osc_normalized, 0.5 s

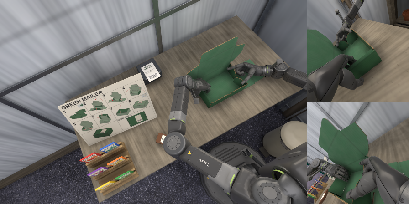R 492 -123 73, -10 99 -11, 100 10 0, 66, tips 18 -6 124, 16 107 123, 6 44 74, -10 41 66, -21 39 60. L 509 91 31, 0 -1 -100, 6 100 -1, 43, tips 15 -29 125, 21 -89 126, 4 -85 125, -13 -79 122, -27 -71 110. Base. Camera 178 430 1008, 39 -8 -92, -44 -89 -11

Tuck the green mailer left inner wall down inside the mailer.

[0.000, 0.000, 0.000, 0.000, 0.000, 0.000, -0.38, 0.063, -0.009, 0.005, -0.002, -0.008, -0.001, 0.000, 0.000, 0.000, 0.000, 0.000, 0.000, 0.000, 0.000, 0.000, 0.002, 0.001, -0.005, -0.002, -0.005, -0.004, 0.21, -0.005, -0.026, 0.000, 0.000, 0.000, 0.000, 0.000, 0.000, 0.000, 0.000, 0.000, 0.000, -0.006, -0.007, 0.000, 0.000, 0.000, 0.000]
